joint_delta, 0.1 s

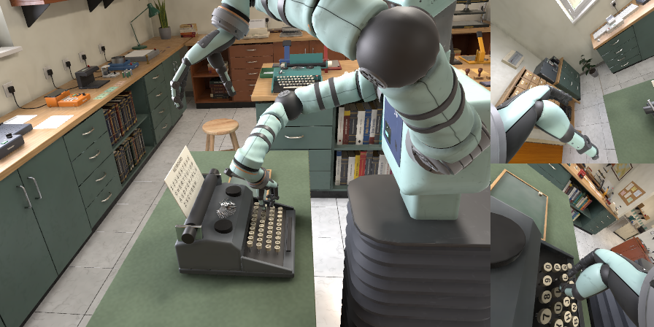R joints 74 25 -81 83 140 -136 -106, 402 -88 91, 5 6 -100, -63 -77 -8, 7, tips 15 27 104, 13 56 106, 6 37 63. L joints 138 72 -99 97 134 -115 115, 470 241 544, 0 0 -100, -87 -50 0, 81, tips 13 10 103, 18 -89 104, 3 -90 105. Torso joints 320. Base. Camera 306 888 746, 14 -88 -46, -99 -12 -7

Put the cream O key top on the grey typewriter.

R511500494509515501510502t498497500i500500500m500500500 L500501500501499500500500 B500500500
